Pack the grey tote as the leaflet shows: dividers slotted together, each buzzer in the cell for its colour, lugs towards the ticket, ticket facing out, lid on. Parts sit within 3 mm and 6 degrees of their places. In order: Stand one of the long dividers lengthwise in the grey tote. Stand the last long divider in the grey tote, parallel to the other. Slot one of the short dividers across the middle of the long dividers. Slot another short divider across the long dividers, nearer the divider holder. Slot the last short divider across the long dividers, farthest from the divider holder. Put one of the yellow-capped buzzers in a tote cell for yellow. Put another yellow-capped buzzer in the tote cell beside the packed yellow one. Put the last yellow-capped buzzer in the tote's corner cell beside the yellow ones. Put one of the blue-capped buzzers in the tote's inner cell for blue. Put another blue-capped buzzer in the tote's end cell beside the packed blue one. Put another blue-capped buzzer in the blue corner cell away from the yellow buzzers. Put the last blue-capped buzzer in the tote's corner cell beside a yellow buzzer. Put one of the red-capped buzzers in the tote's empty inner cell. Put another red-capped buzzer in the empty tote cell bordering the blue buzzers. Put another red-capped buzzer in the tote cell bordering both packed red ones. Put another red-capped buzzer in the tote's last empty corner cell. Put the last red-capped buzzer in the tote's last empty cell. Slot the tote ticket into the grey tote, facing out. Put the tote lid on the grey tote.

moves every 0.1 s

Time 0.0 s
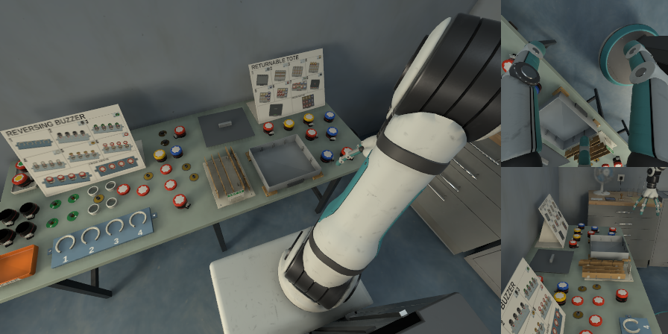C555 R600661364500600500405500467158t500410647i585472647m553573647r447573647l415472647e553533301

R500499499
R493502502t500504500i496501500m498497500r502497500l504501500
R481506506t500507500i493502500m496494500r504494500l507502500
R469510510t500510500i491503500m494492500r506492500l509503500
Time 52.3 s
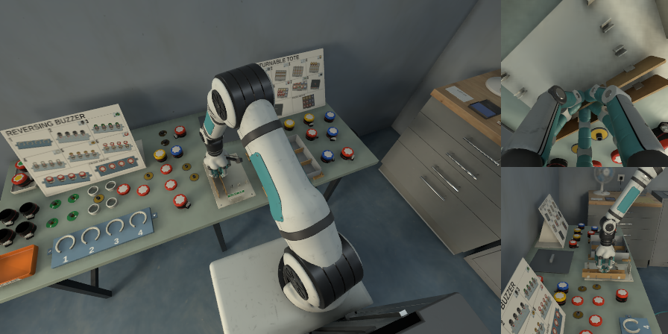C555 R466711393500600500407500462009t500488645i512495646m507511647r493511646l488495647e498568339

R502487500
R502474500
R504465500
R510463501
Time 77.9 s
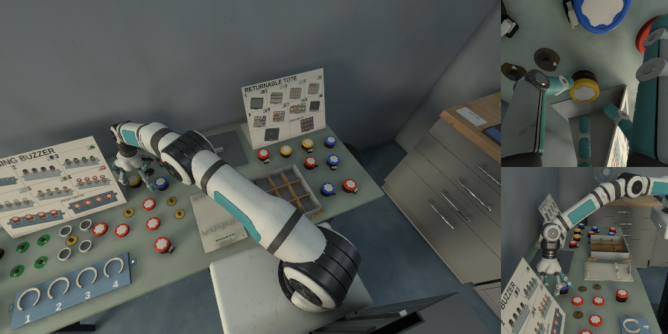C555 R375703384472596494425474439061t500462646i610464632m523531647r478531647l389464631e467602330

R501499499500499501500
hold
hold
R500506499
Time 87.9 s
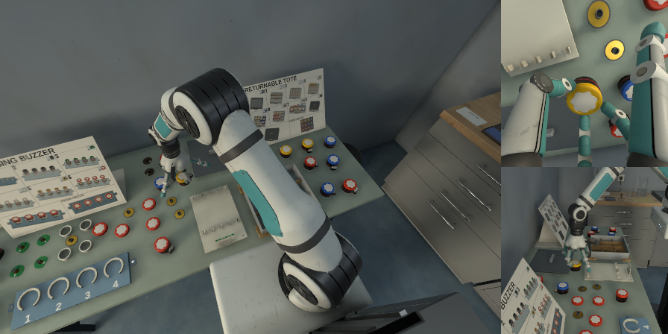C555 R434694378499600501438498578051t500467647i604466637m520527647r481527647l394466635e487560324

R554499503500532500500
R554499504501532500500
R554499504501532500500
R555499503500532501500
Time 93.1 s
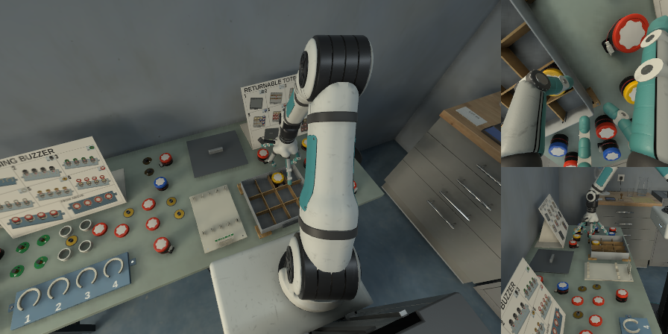C555 R536698401500600503587499549061t500461647i609465633m523531647r478531646l387463629e535553338

R511499533499482499500l500500501
R511499533499482500500i502499498
R511499533499482500500
R511499533499483499500
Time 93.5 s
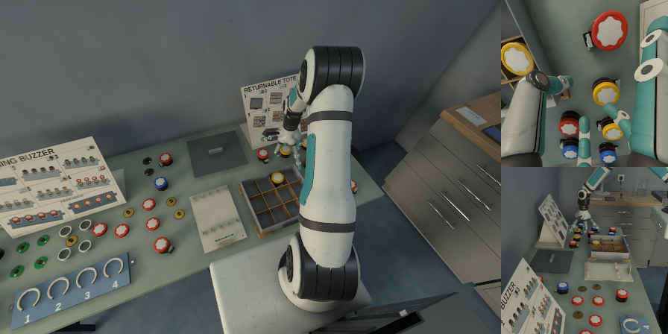C555 R540698416500600500570500571061t500461647i609465633m523531647r477531646l389464631e537561344

R510501531500484499500i504499496l498499498
R507507523500488500500
R504512513500492500500
R502509506
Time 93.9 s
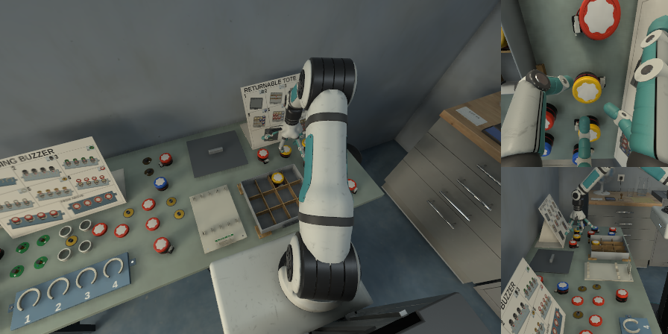C555 R543702425500600499557501582061t500461647i609465633m523531647r477531646l387463629e539569350

R501502501
hold
hold
R500507501500499500500
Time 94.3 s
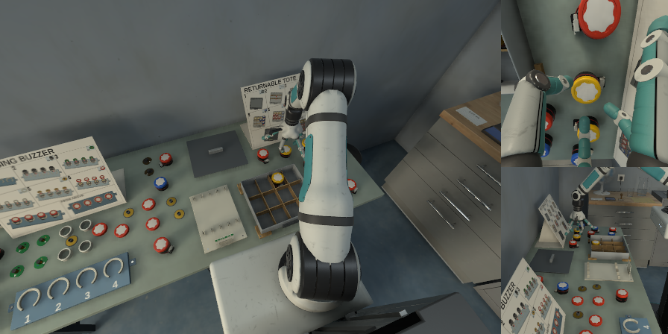C555 R543702426500600500557500582061t500461647i609465633m523531647r477531646l387463629e539570351

R500515503500498500500
R500517502
R500513500
R500507499
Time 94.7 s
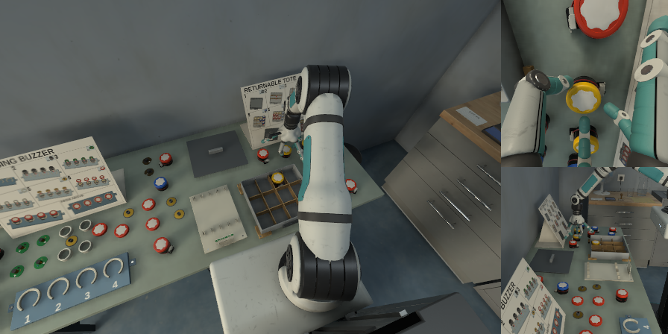C555 R543709426500600499556500583061t500461647i609465633m523531647r477531646l387463629e539575353

hold
hold
Rt500503500m498498500r501499500
Rt500506500m496496500r503496500
Rm497496500
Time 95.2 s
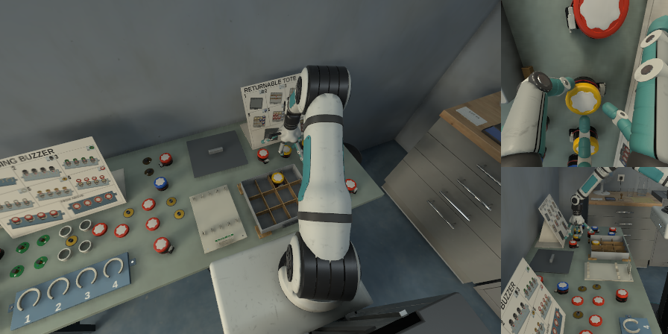C555 R543710427500600500556500583055t500465647i609465633m521529647r479529647l387463629e539575354

Rt500506500m497495500r503496500
Rt500505500m497495500r503496500
Rt500503499i503499497m499498499r501498499l501501501
Ri502499498m499499499l503501502
Ri501500499l503501503
Rl505501504
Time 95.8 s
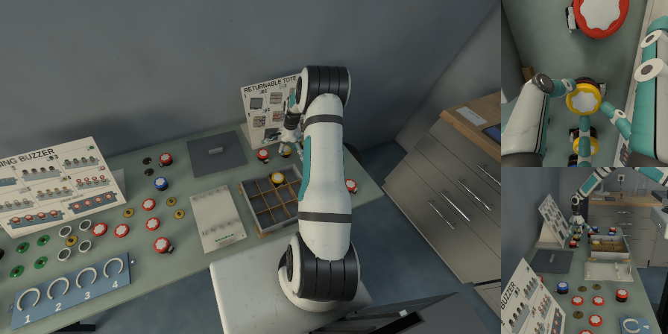C555 R543710427500600500556500583051t500467647i608465633m520527647r480528647l389464631e539575354

Ri501500499
hold
R500497499i502499498l502501502
R500486499
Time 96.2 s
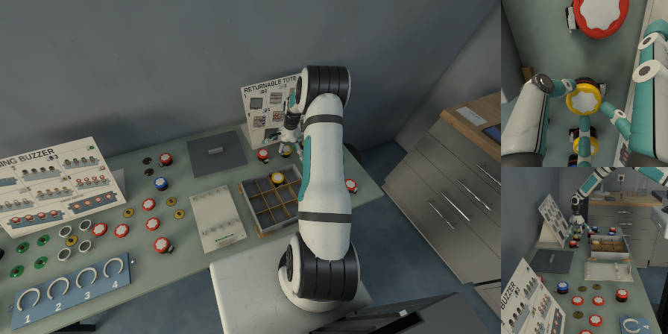C555 R543709426500600500556500583051t500468647i606466635m520527647r480528646l393465634e539575354

R500474498501499500500
R498465496501494500500
R496464492500487500500l499500499
R493475487500476500500
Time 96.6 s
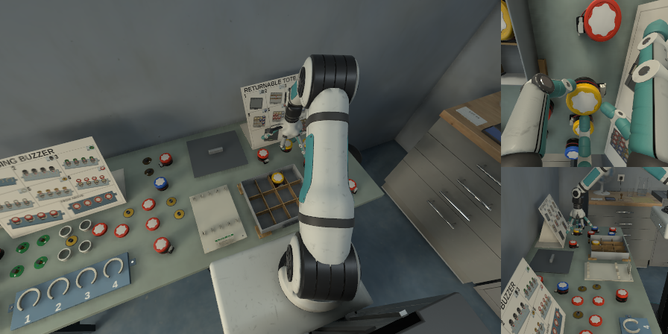C555 R542696425500600501547499588051t500468647i606466635m520527647r480528646l394466635e538566348

R490490482500467500500
R488498480500463500500m499499499l501500500
R489499479500463500500
R489499479500463500500
